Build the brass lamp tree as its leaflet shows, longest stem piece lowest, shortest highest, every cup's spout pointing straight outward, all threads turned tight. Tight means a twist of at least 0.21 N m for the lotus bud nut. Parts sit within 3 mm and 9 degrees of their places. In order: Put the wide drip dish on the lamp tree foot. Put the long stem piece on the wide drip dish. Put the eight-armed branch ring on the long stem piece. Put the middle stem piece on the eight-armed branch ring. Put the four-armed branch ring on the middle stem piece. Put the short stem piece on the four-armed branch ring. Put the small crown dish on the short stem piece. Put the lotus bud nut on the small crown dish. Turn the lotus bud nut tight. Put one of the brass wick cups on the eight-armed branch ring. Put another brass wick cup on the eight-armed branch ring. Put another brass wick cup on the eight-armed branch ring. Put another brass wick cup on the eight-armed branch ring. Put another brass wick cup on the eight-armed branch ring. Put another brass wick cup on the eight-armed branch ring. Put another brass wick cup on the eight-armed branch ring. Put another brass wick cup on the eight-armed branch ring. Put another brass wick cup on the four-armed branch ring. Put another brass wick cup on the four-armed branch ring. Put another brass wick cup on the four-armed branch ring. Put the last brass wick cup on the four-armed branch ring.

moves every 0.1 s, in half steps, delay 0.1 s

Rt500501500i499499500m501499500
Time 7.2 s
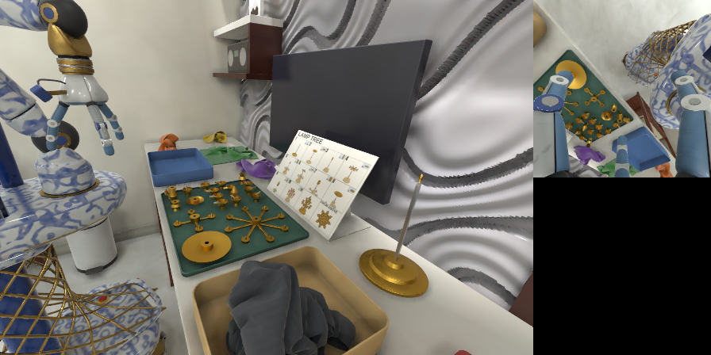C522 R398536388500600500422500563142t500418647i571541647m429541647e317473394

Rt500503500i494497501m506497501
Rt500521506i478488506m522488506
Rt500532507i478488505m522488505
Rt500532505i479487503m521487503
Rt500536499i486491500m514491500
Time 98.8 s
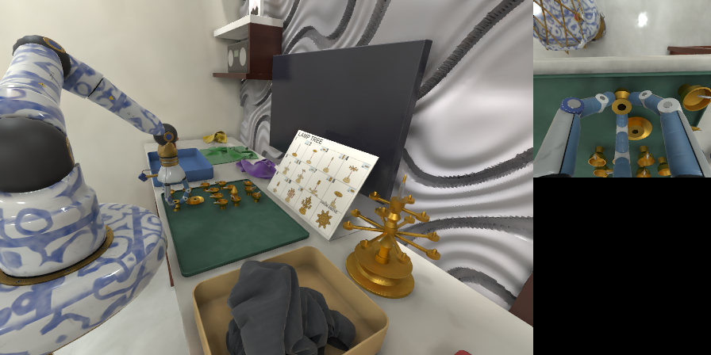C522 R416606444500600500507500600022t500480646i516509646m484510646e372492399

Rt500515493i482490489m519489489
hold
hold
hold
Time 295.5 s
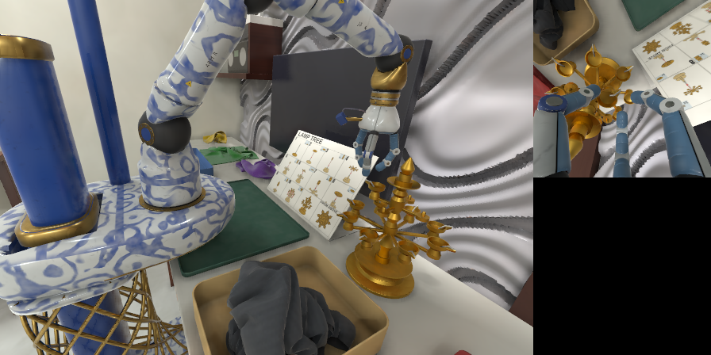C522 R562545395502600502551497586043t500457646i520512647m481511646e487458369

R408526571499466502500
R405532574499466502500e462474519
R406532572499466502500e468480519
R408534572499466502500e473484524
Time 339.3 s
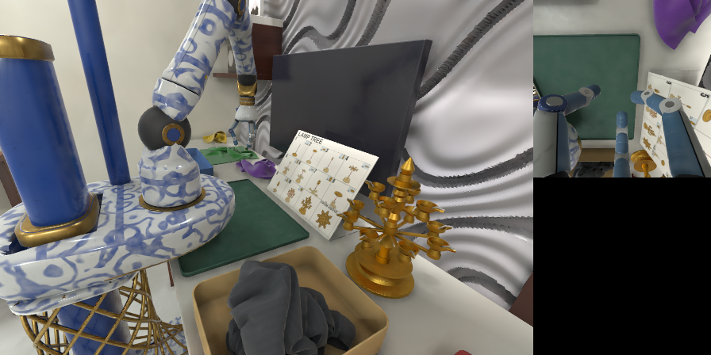C522 R480559488500600499600500494043t500457647i520512647m480511647e473455418

hold
hold
hold
hold
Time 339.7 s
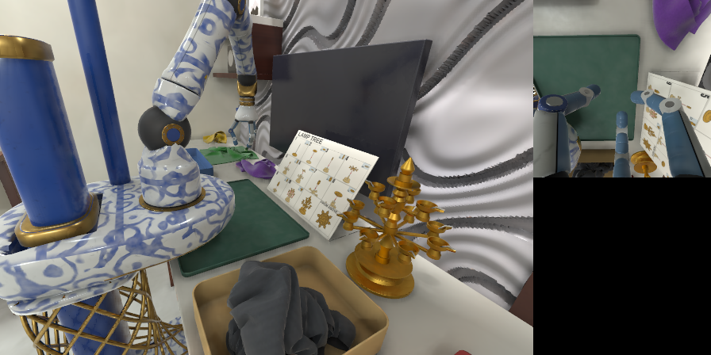C522 R480559487500600500600500494043t500457647i520512647m480511647e473455417

hold
hold
hold
hold
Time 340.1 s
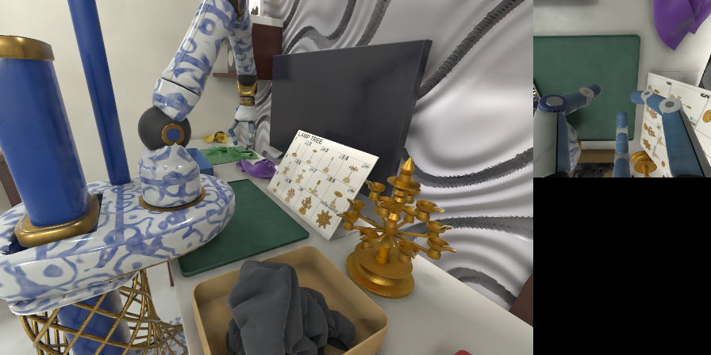C522 R480559487500600500600500494043t500457647i520512647m480511647e473455417

hold
hold
hold
hold
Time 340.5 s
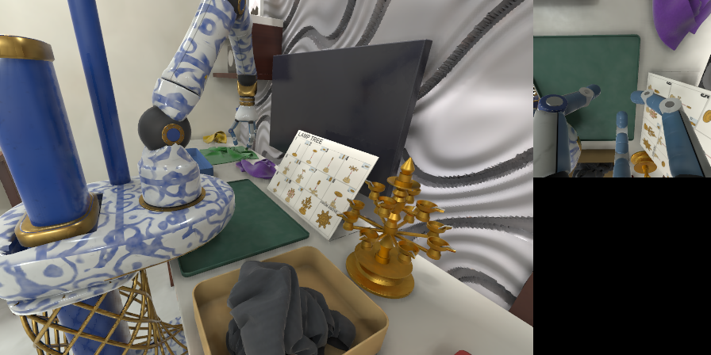C522 R480559487500600500600500494043t500457647i520512647m480511647e473455417

done
